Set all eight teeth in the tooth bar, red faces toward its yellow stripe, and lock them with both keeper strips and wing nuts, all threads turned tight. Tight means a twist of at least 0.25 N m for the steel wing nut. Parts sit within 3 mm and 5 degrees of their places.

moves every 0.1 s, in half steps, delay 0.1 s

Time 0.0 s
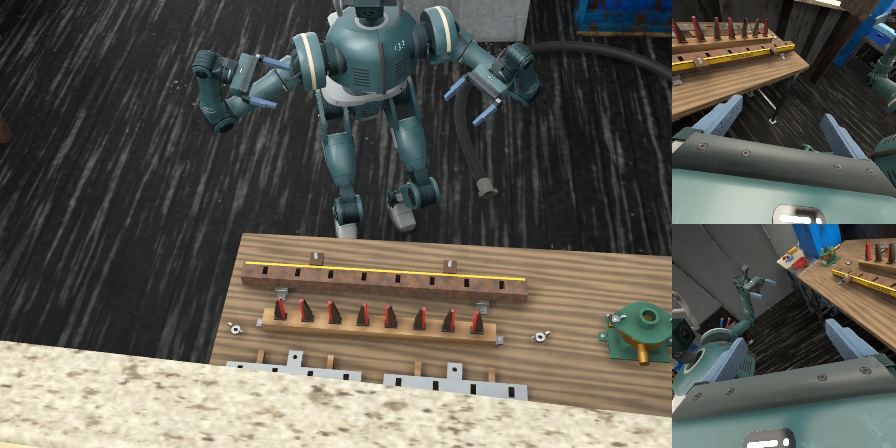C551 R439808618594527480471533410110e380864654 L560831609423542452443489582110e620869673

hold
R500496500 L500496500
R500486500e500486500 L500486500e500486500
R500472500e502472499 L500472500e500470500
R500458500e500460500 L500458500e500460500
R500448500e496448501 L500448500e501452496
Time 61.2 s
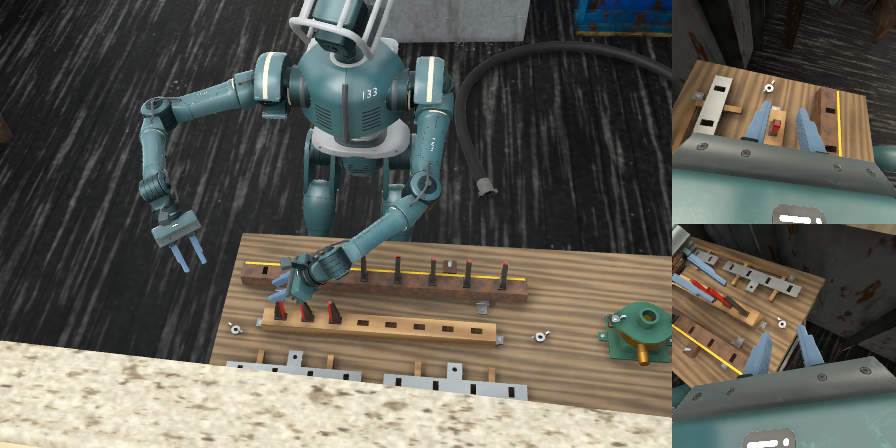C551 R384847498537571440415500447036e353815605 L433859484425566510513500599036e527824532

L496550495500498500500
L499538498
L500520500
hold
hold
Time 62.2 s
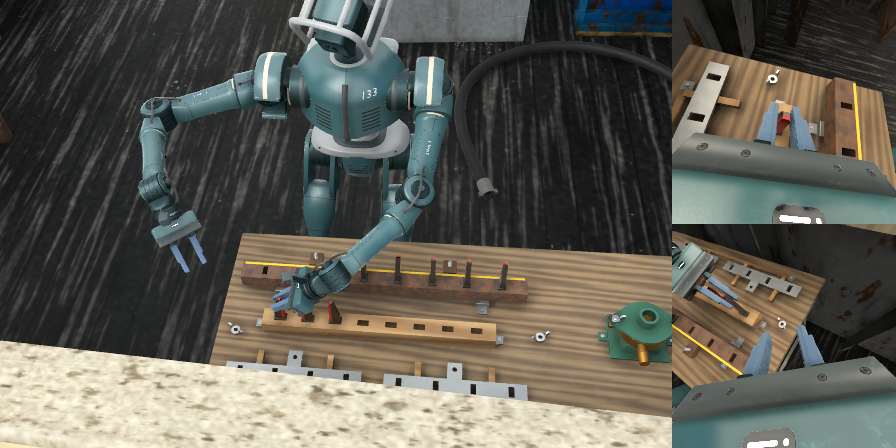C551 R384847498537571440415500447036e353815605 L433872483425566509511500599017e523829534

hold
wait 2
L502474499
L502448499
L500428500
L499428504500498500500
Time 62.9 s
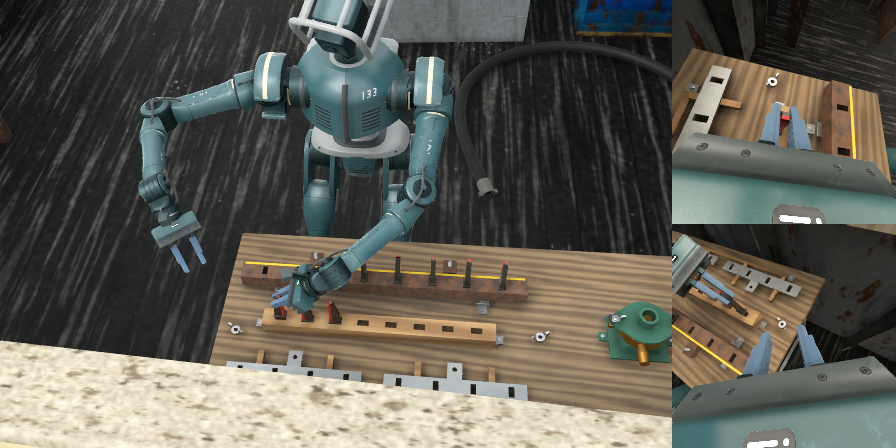C551 R384847498537571440415500447036e353815605 L433867483425566508511500599012e525827533

L505438515500486500500
L511454528500474500500
L521474537500464500500
L526490540500456500500
L530500541501450502500
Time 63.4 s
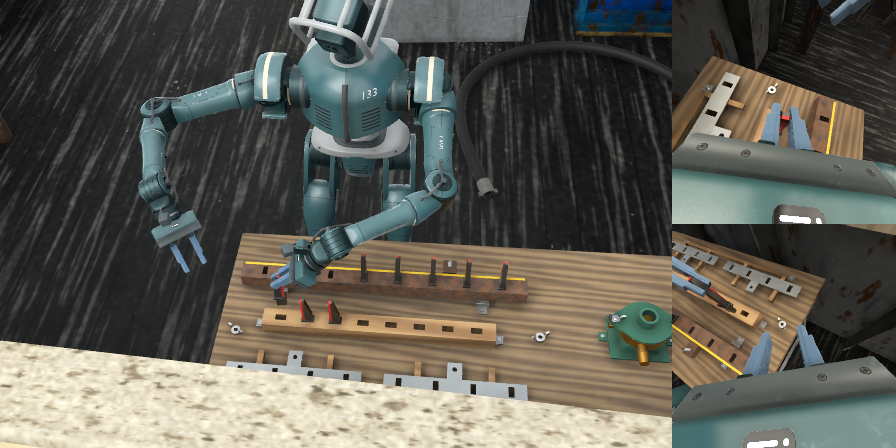C551 R384847498538571440415500447036e353815605 L435853488425566495493500600012e539821530

L536498532503448501500e558480502
L541498522503446501500e539496504
L546500512503440501500
L553498508501434502500
L558498510499430503500
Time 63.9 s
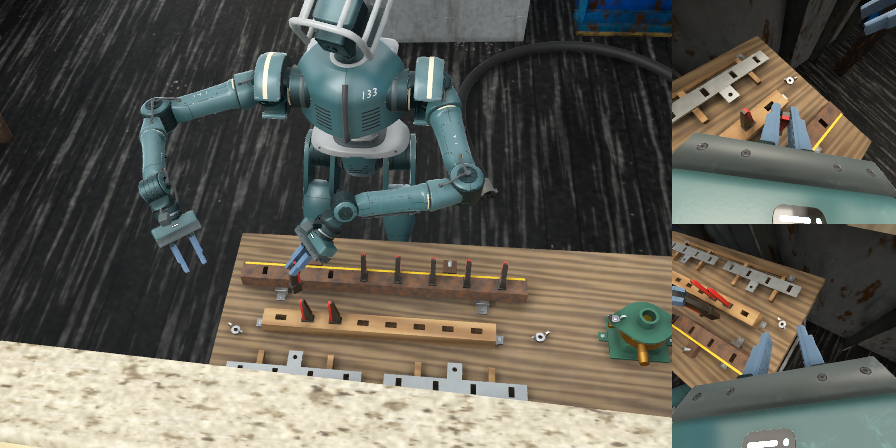C551 R384847498538571440415500447036e353815605 L444853495435566464452500588012e554817531

L562498515499430503500
L562500528501430502500
L560504541501430502500
L552506554501440502500e458494495
L538508557500454500500e458474493
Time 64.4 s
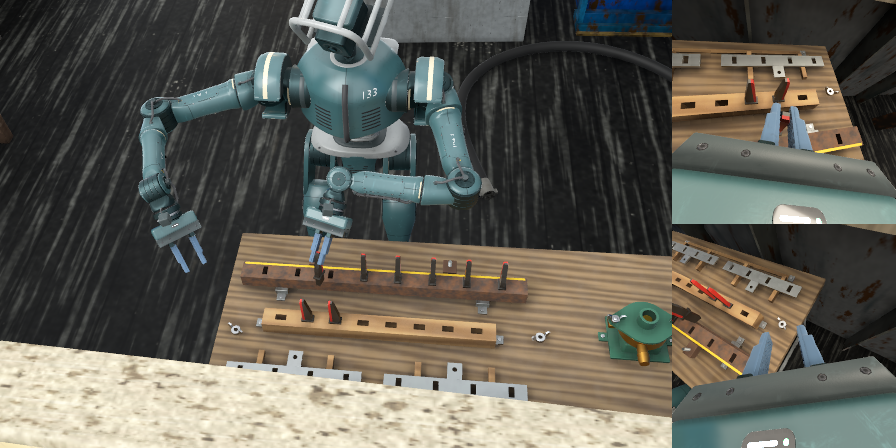C551 R384847498537571440415500447036e353815605 L462853502473566430407500536012e551821531

L524506541499472498500e465472495
L508504518501488497500
hold
hold
L499508498502498499500e496494499
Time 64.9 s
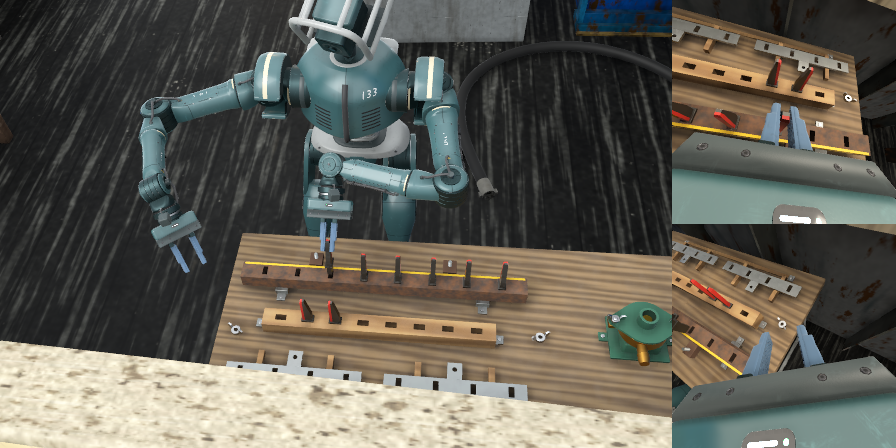C551 R384847498537571440415500447036e353815605 L467854511490566425401500514012e544817530

L499516496e494494500
L499520496502498499500e494494500
L500522500e494492500
L499528503e491486499
L498532501e491484499
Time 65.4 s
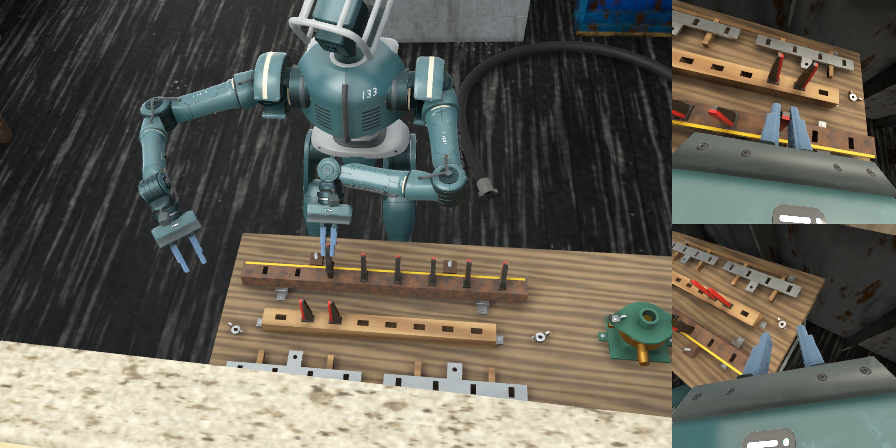C551 R384847498537571440415500447036e353815605 L467859510491567426401500512012e543815529

L500534500e492496501
L500530500500500500500e496510501
L501518502
L501504502
hold
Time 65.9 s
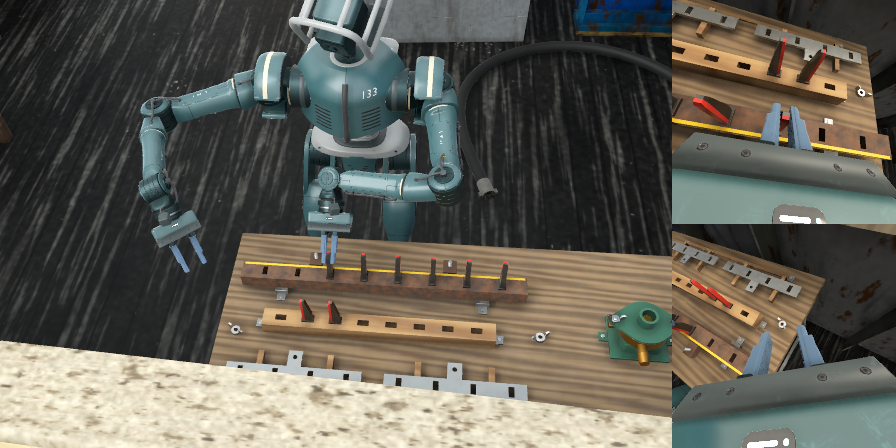C551 R384847498537571440415500447036e353815605 L467866510491567426401501512012e542815529

hold
L500504500502500499524
hold
L500500500
hold
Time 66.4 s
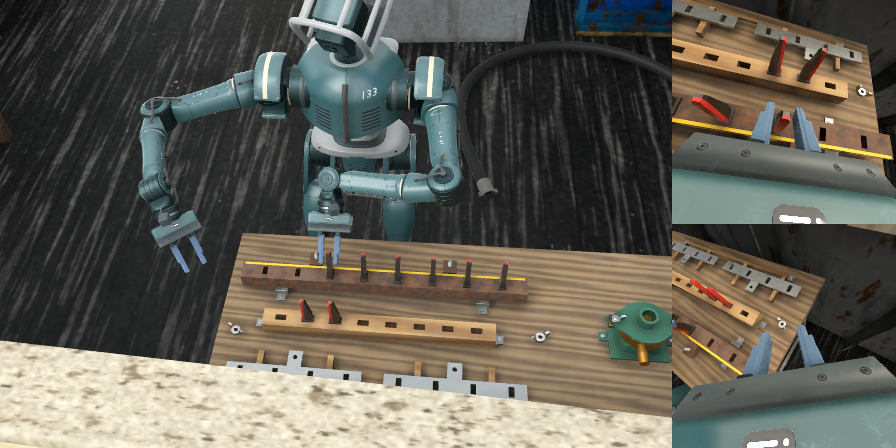C551 R384847498537571440415500447036e353815605 L467867510491567426401501512031e542815529

hold
hold
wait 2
R535506491500488500500 L498472488
R573512480500474500500 L499446473
R602516472500464500500 L508434460508506497500
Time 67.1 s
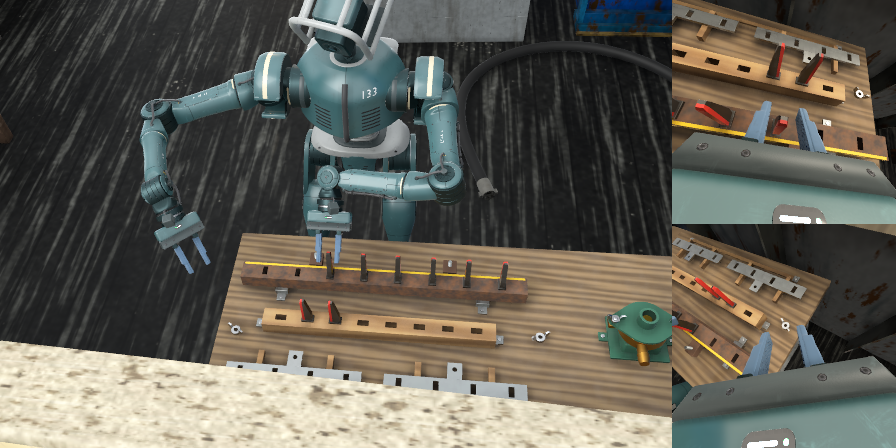C551 R390848497541571443419500442036e353816603 L466862508491567426401501512036e542814529

R615518470500458500500 L518440454518514496500
R625518469500456500500 L545470451532530494500
R624518467500456500500 L573506455539546496500
R622516468498456501500 L592512453530550503500
R625514469498456501500 L602504451518550509500
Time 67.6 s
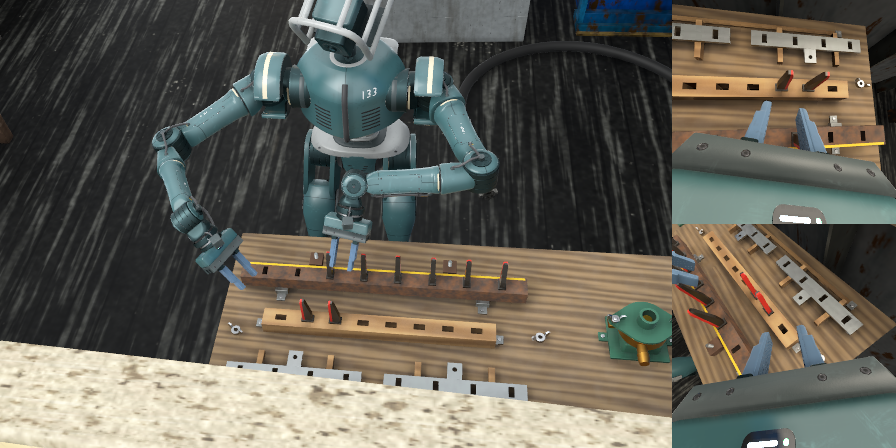C551 R421853488560571463448500415036e363822582 L478855496477582448407498537036e561807532

R621516470500456500500 L606496452502546512500
R615518472500458500500 L609490455491540511500e609508569
R596518477500466500500 L610480457482532508500e590502569
R570516483498474501500 L607472460475526506500e581504572
R535510492498486501500 L587474471476520504500
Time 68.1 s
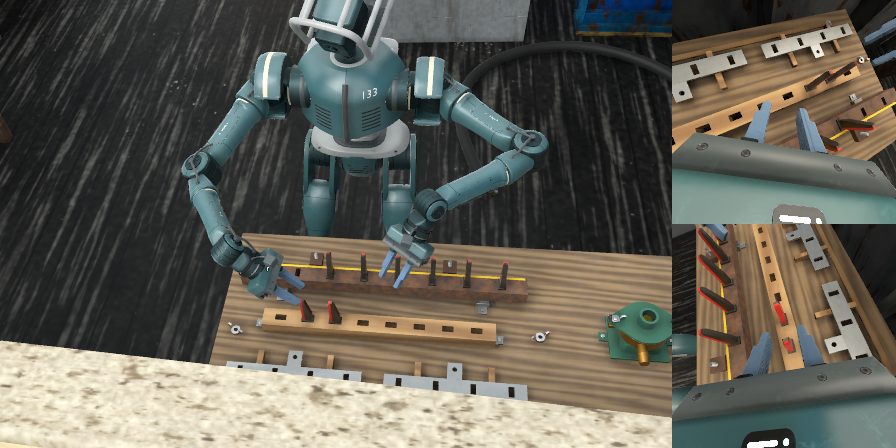C551 R449857481569571487481501402036e386825559 L505852484454578458425492566036e593809549

L565478480482514502500
R499500498 L536488488
L511496496496502499500
hold
L498502501500500500500
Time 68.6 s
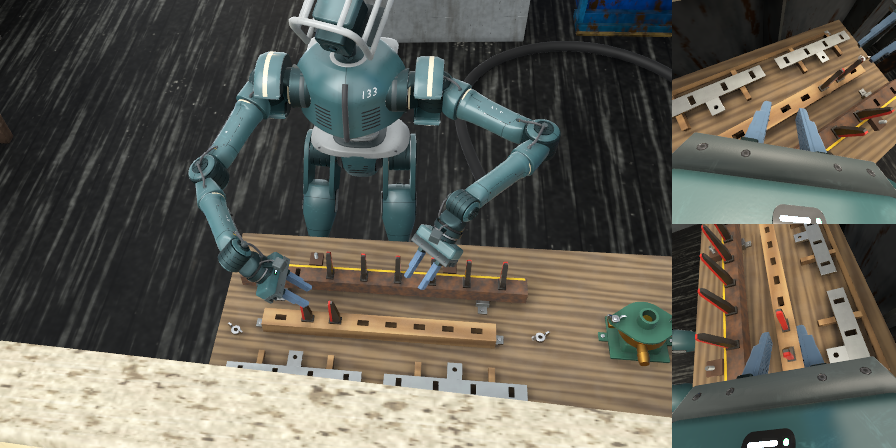C551 R454858480570571491487500401036e391825556 L520847480447571453433500574036e602810558

hold
R498504501
R495530504 L500500500
R492554507503498501500
R492562507
R495554504
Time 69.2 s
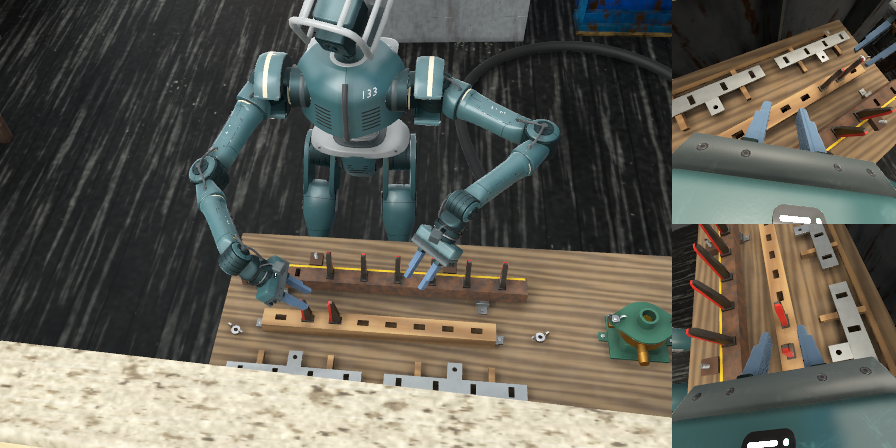C551 R453863481570571491487500401036e391828557 L520848480447571453433500574036e602810558

R499534503
hold
hold
R500500500500500500464
hold
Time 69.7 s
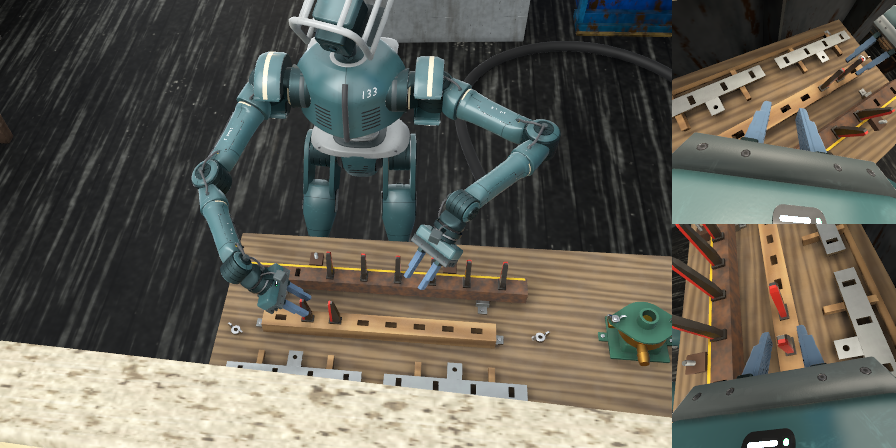C551 R452872482570571492488501401036e391831558 L520848480447571453433500574036e602810558

hold
hold
hold
hold
hold
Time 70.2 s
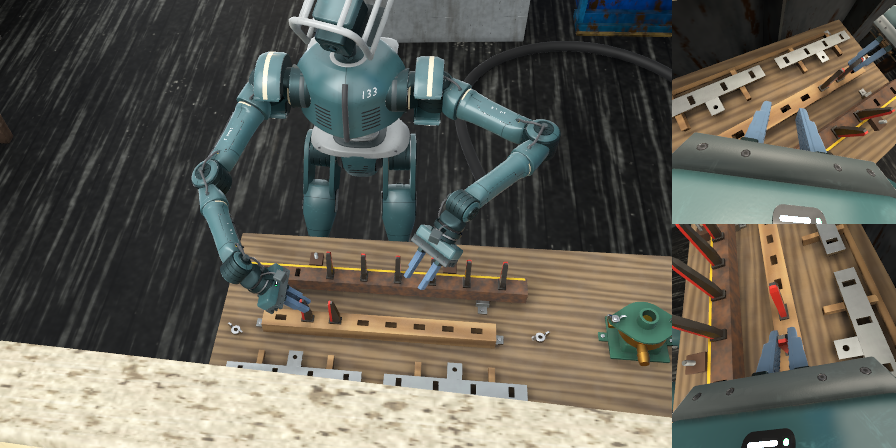C551 R452872482570571492488501401012e391831558 L520848480447571453433500574036e602810558

hold
R500474500
R500446500
R500426500
R499426504498502501500
R498436520500514500500
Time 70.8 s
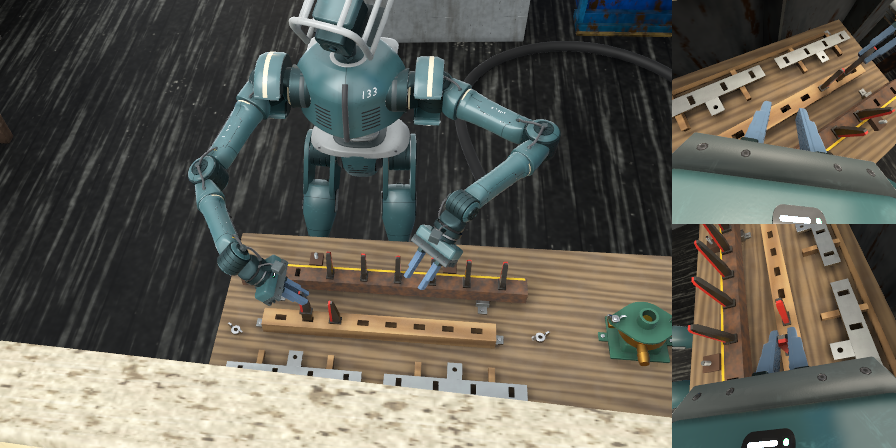C551 R452863482569571492488501401012e390827557 L520848480447571453433500574036e602810558

R494452538500530500500e430482544
R485474551500548500500e414486564
R475492557500560500500e414488577
R462500551501566497500e425484578
R453500541501566497500
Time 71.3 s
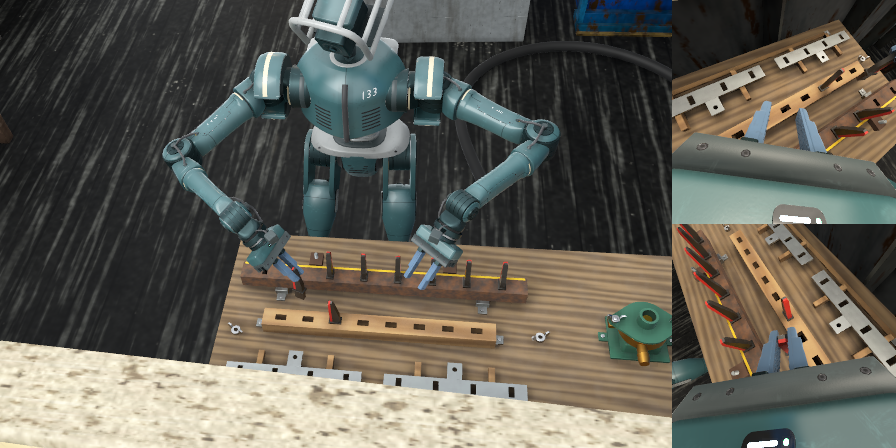C551 R448853493559572464449499414012e372822570 L520848480447571453433500574036e602811558

R446498533501566497500
R438500529501570497500
R434502530501570497500
R436502536499568498500
R439504550500570500500
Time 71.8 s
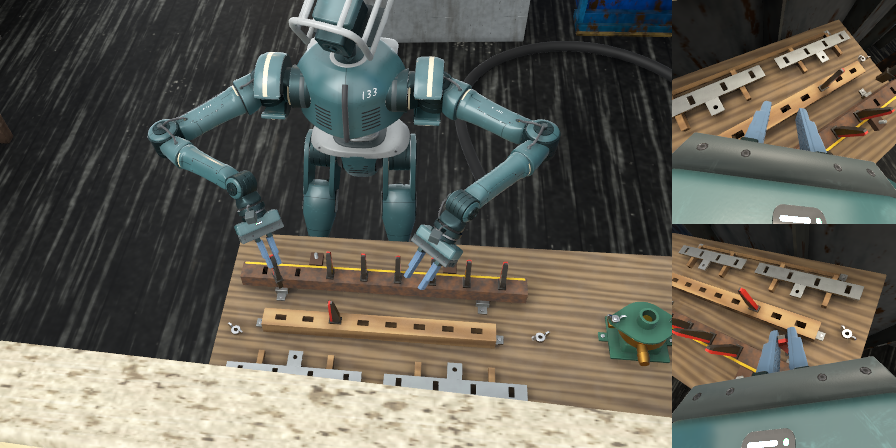C551 R431853502527571435408500461012e360819586 L520848480447571453433500574036e602811558

R447506562502570499500
R461508566499558498500
R475508563499544498500
R488506540502526499500
R497502516
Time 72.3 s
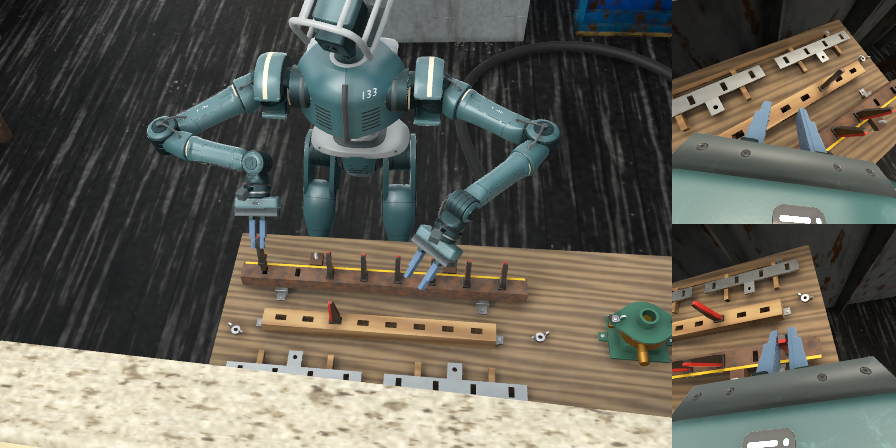C551 R421854518492570429401501511012e358821591 L520848480447571453433500574036e602811558

hold
hold
R502502493501498502500
R504508486
R504514488
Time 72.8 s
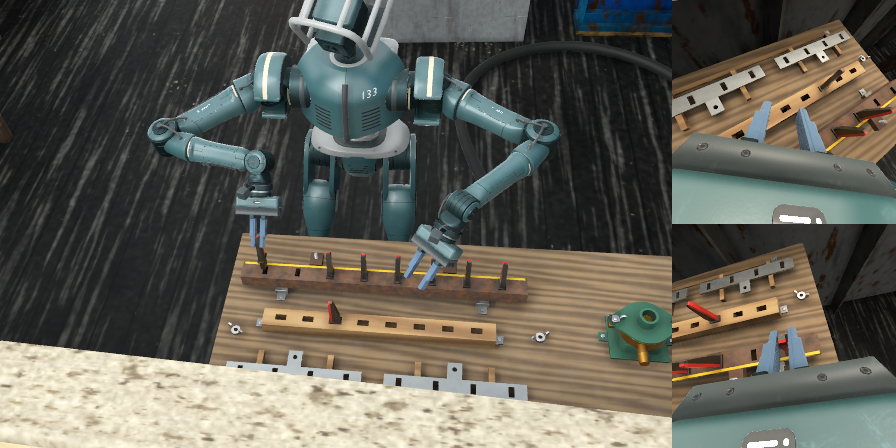C551 R421855518491571430401500513012e359821590 L520848480447571453433500574036e602811558

R503522495
R500528500
R500532500e501506502
R500534500
R500532500
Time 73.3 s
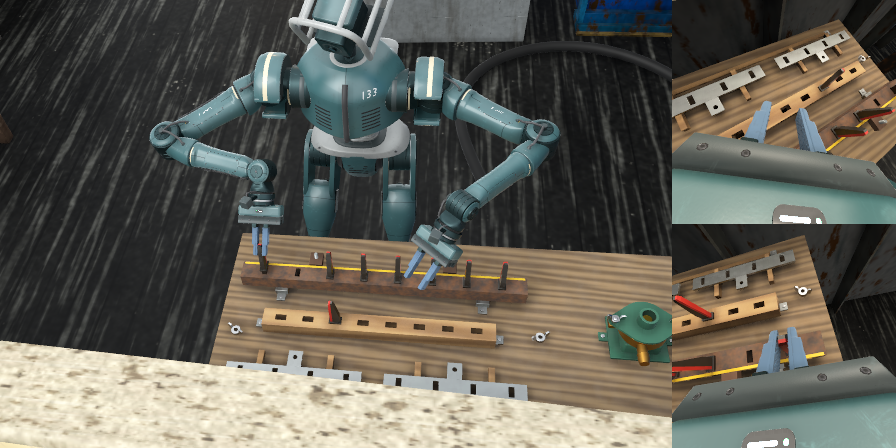C551 R421863516491571430401499513012e360824589 L520848480448571453433500574036e602811558

R500520500
hold
hold
R500500500503500501524
hold
R500500500500500500500
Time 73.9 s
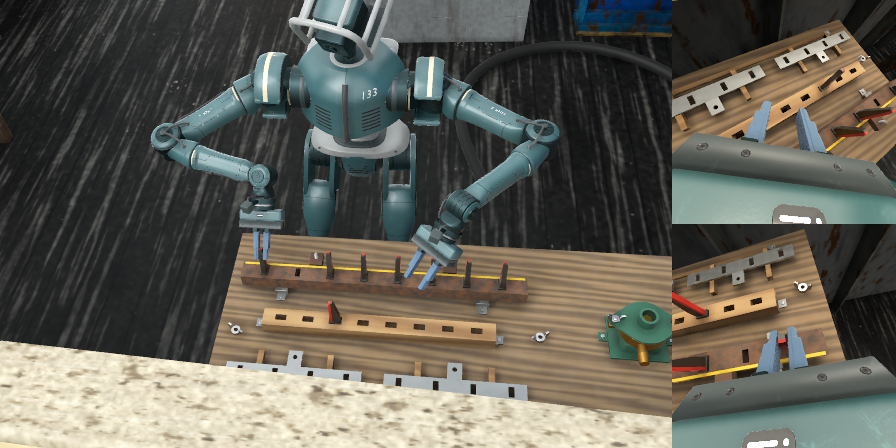C551 R421866516490571430401499513015e360826589 L520848480447571453433500574036e602811558

hold
hold
hold
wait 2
R498478488
R499454471500498500500
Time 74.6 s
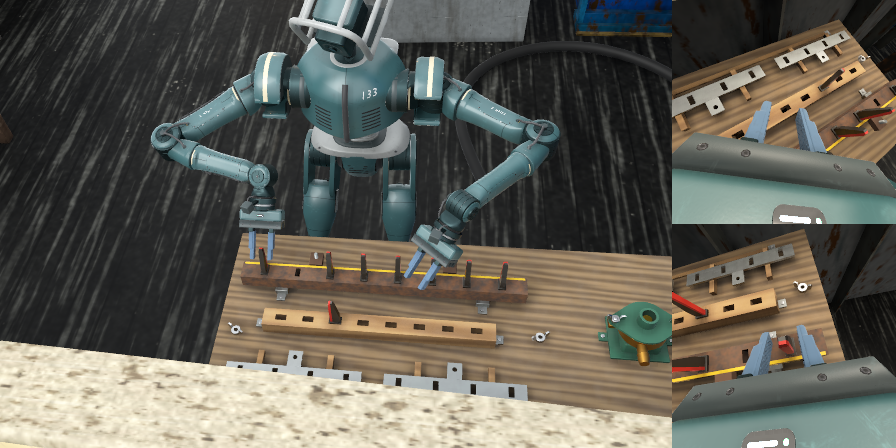C551 R421866516490571430401499513036e360826589 L520848480447571453433500574036e602811558

R512440454499486498500
R530442446499470498500
R551462445497454499500
R568486450495440497500
R575496452495434497500e513490477
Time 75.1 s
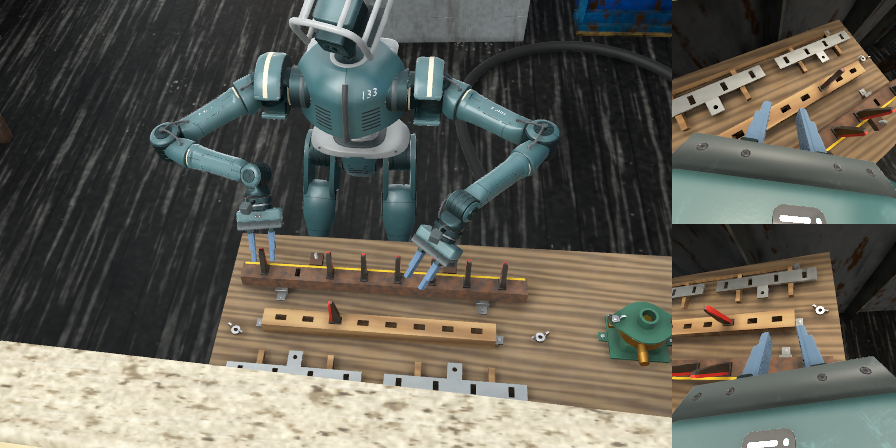C551 R427854504506571430400500492036e362821584 L520848480448571453433500574036e602811558

R575498454497434497500e519492468
R578500455497432497500e527496460
R577506458497432497500
R573510459495434497500
R573516459495434497500
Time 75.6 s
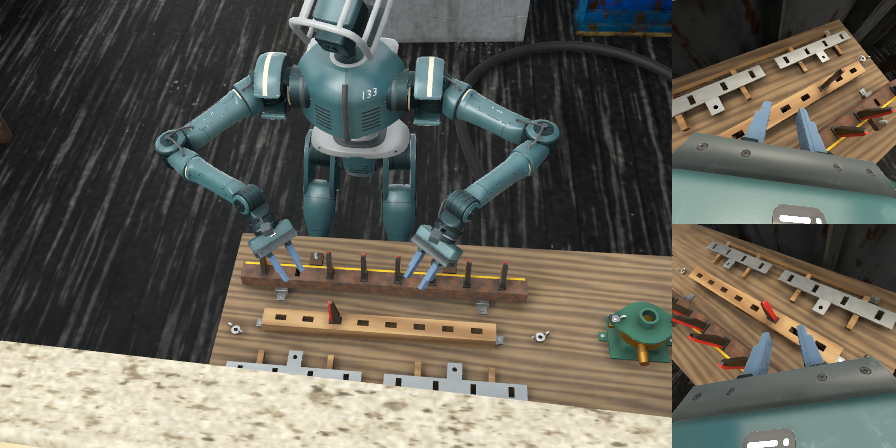C551 R448854492548569445424501435036e368820575 L520848480448571453433500574036e602811558

R571520460495434497500
R570522462495434497500
R561520467497442497500
R552516472497450497500
R528510484497472499500
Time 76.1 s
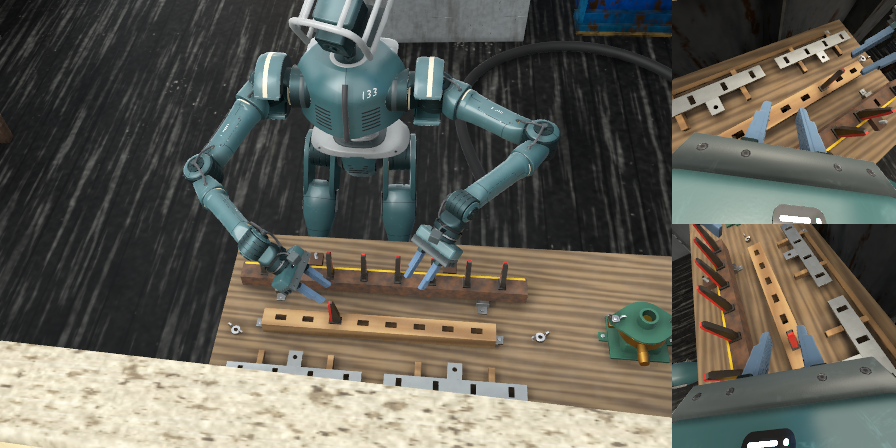C551 R466859482573566481474501404036e390826557 L520848480448571453433500574036e602811558

R507504496498492501500
hold
hold
hold
R499500498
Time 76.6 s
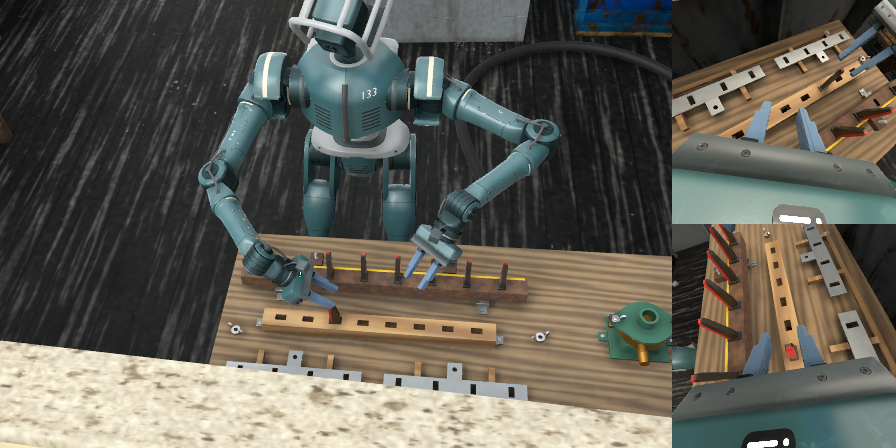C551 R470860480575565490486500401036e397827553 L520848480447571453433500574036e602811558

R501514497
R503536497501498502500
R501552497501496502500
R501552497
R502538499
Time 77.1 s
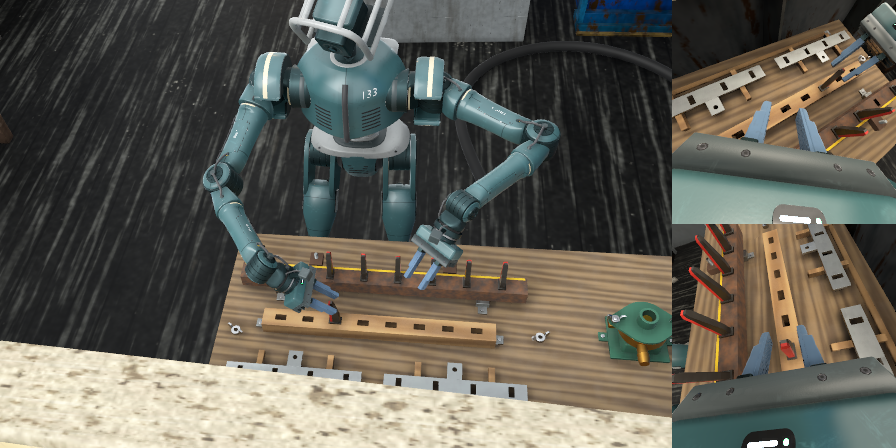C551 R470868479575566491488500401036e400829553 L520848480447571453433500574036e602811558

R500518500
hold
hold
R500500500501500502464
hold
R500500500
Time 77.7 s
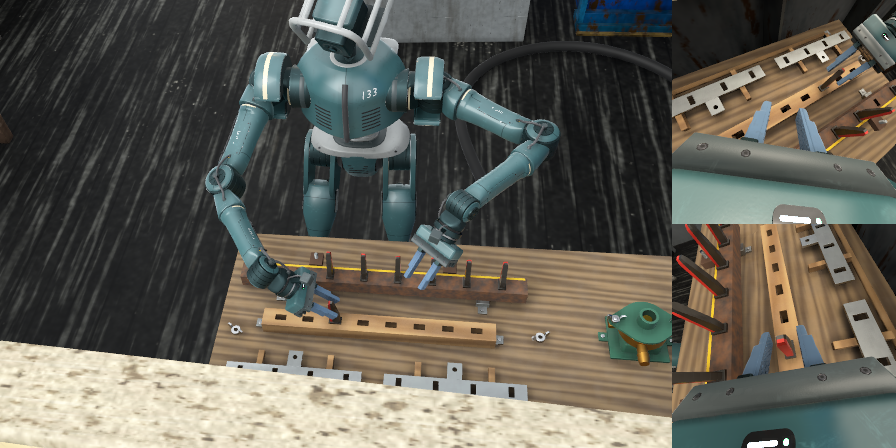C551 R470872479574566491488500401035e401831553 L520848480447571453433500574036e602811558

hold
hold
hold
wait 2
R500474500
R500446500
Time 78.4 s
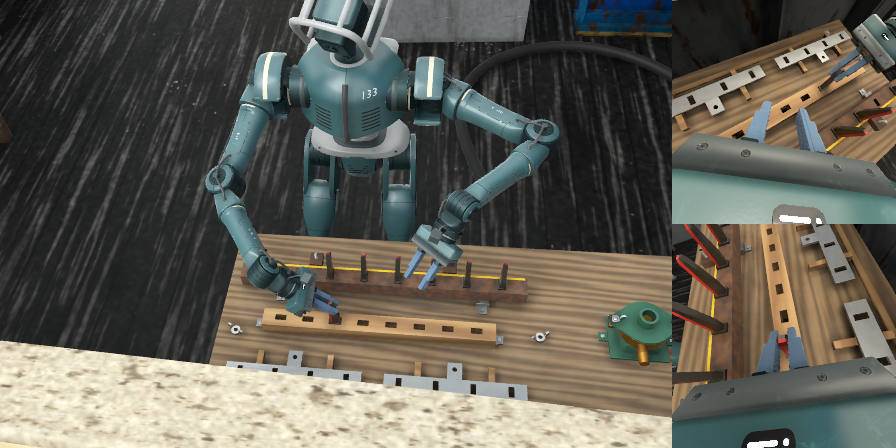C551 R471872479574567492488501401012e401831553 L520848480447571453433500574036e602811558

R500426500
R499424504499502498500
R497436518499514498500
R497452535500530500500
R489476548500546500500
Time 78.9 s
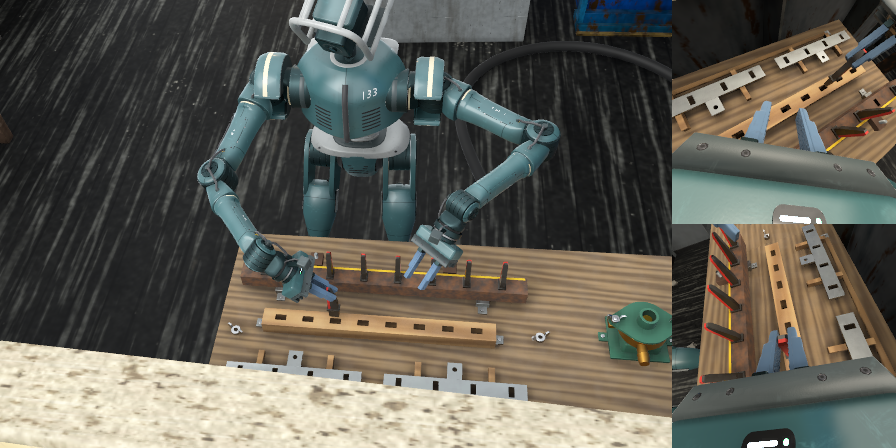C551 R470855480574567488483500401012e395824554 L520848480447571453433500574036e602811558

R481490551500558500500
R471498547501564497500
R463498540503562497500e446488545
R454500532503564497500e460502539
R447500524502566499500
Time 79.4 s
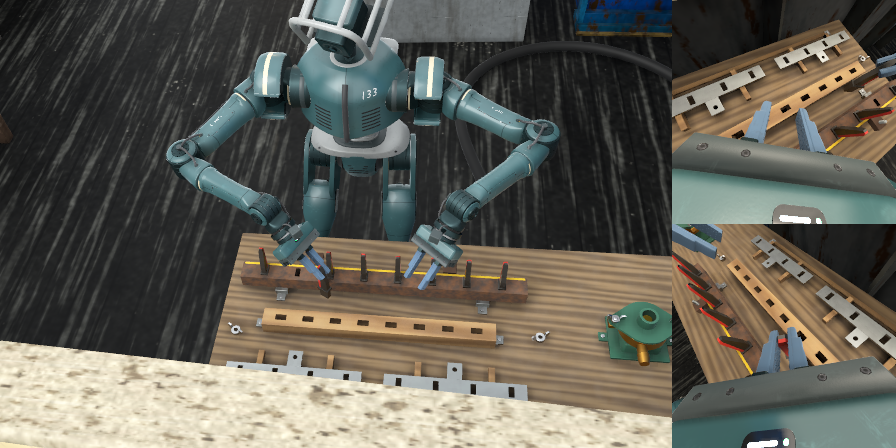C551 R464852492557567452436499423012e375819567 L520848480447571453433500574036e602811558

R443498525500570500500
R442498530499570498500
R446502541499572498500
R451506554500572500500
R464508563500562500500
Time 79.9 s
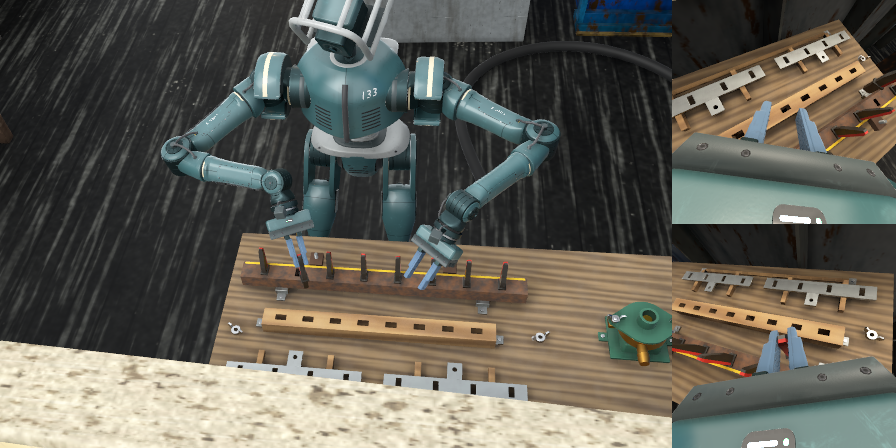C551 R449852501518566427403500476012e371823572 L520848480447571453433500574036e602811558

R477508563500548500500
R486506547502530499500
hold
hold
R500502500501502502500
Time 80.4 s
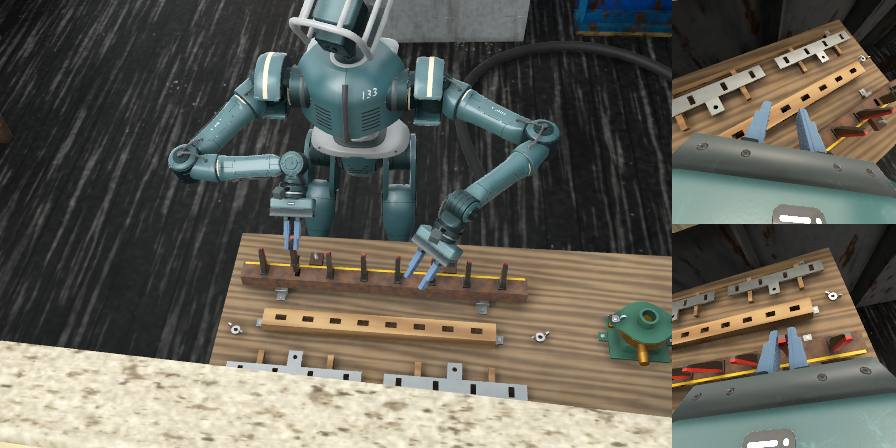C551 R443853514491566425401501513012e375827569 L520848480447571453433500574036e602811558

hold
hold
R502506499500498500500
R504516499
R502522499
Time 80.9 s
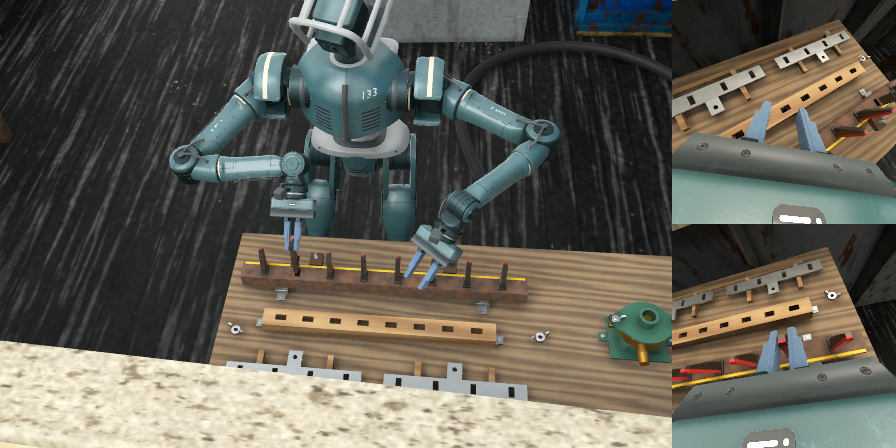C551 R443854514490566425401500513012e375827568 L520848480447571453433500574036e602811558

R503522501e501506502
R500528500e501508504
R500534500e500514506
R500534500e502516506
R500528500e501510504
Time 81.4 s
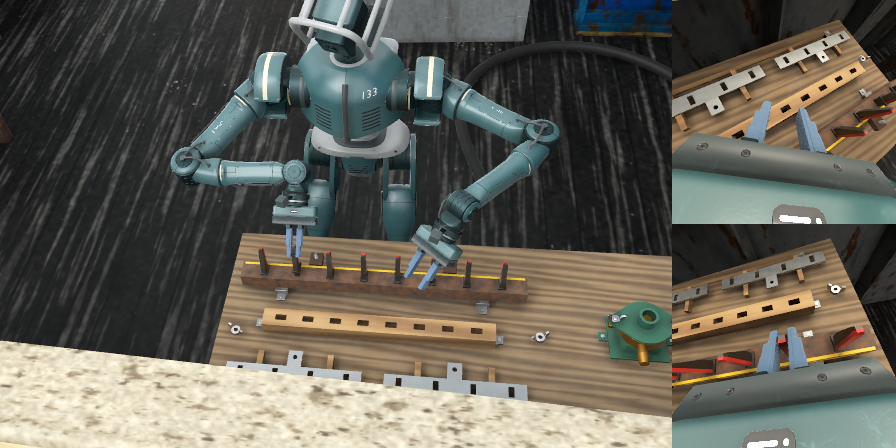C551 R444861513490566425401500513012e376830570 L520848480447571453433500574036e602811558

R501518502
hold
hold
R500502500503500501524
hold
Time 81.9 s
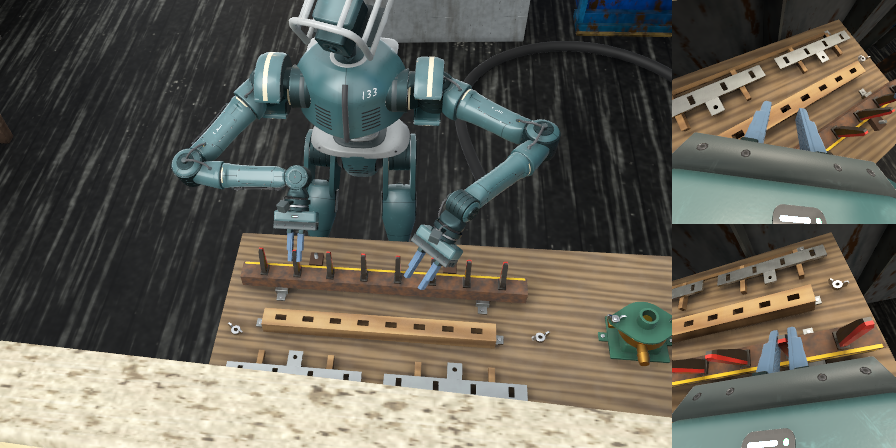C551 R444866513490565425401500513012e376832570 L520848480447571453433500574036e602811558

hold
hold
hold
hold
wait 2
R498476488 L494524489506516481520
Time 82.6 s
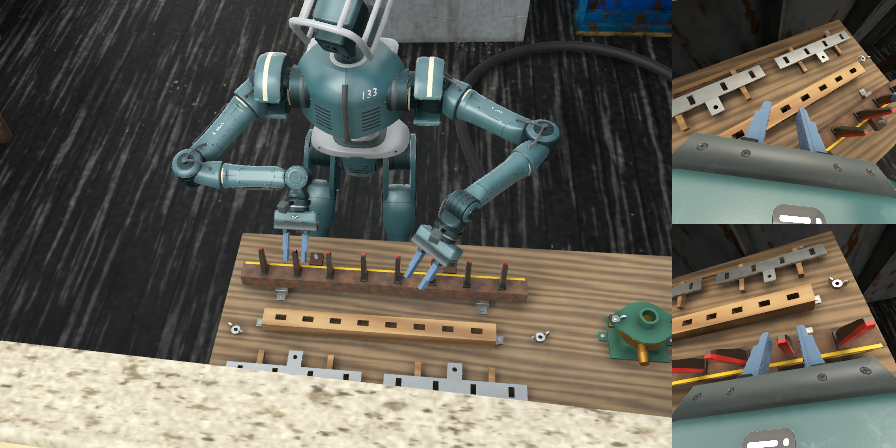C551 R444866513490566426401499513036e376832570 L520848480447571453433500574036e602811558

R496450474500498500506 L489550478511534463540
R491438461503492503500 L483564474514544453540
R485440454511482507519 L485566473515546451540
R479466454520466515500 L487564473515546451540
R473494458526452521521 L490564470515546449540
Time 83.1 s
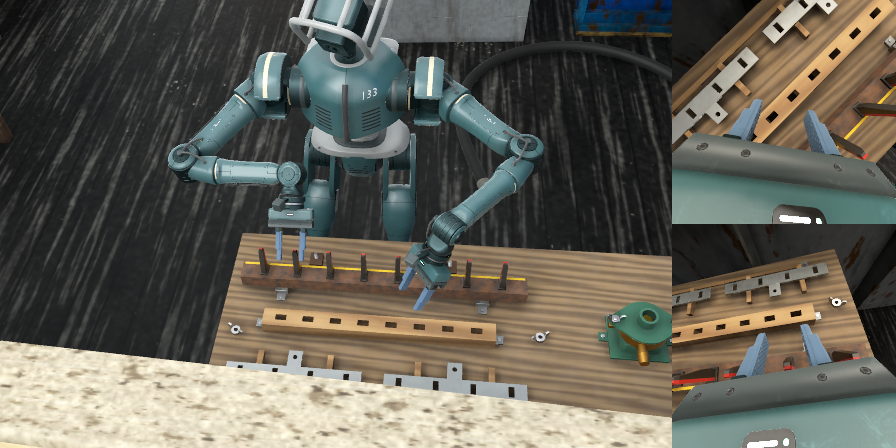C551 R442856507492567427400497509046e374824568 L518859475459587472455508589060e588811544

R470508461528448522500 L489566468515546449535
R469508464531446523521 L489562468513544449500
R468512466531446523500 L492556471512540454500
R468516466531446523522 L496546474511534463500
R466530467529446524500 L499528484505520477500
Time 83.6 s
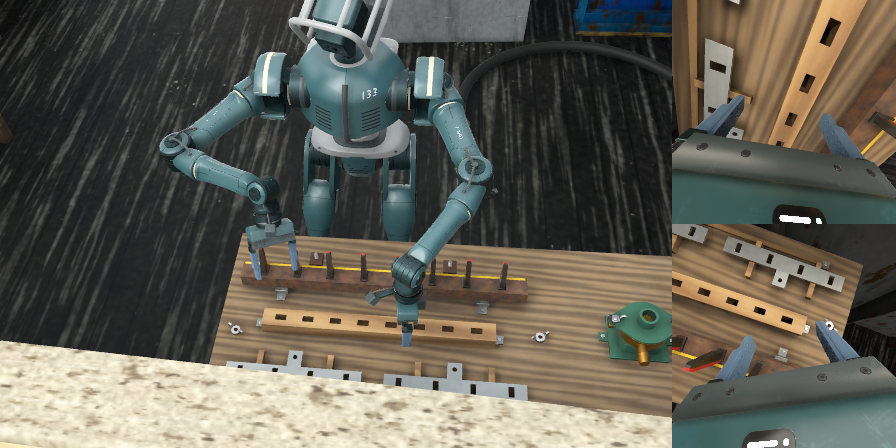C551 R433855495506586449411481458087e372816570 L514877467500600497504503600108e556812530

R466546467529446524512
R465556465532444525500
R463560466532444525500
R461564465529446524500 L499500498500500500500
R459564465529448524500
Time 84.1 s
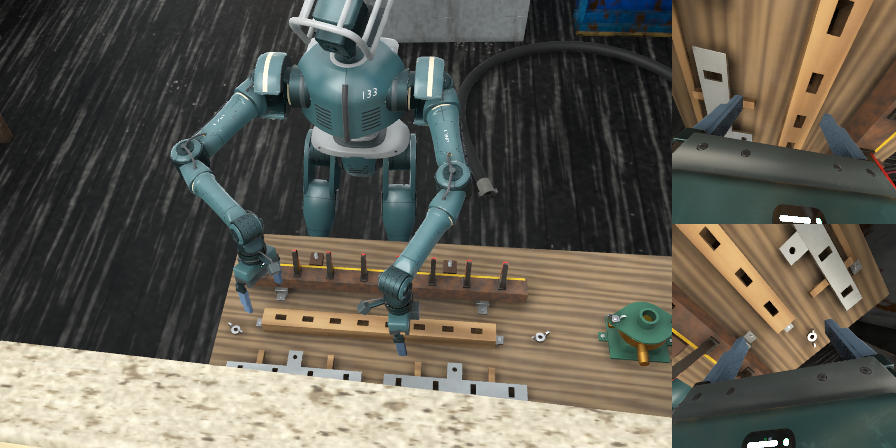C551 R424868486504598481449485415108e382815560 L514881465510599499513500599108e546814529

R464554468526452521500
R470544472521460518500
R480526485511476513500
R492510496
R496502499
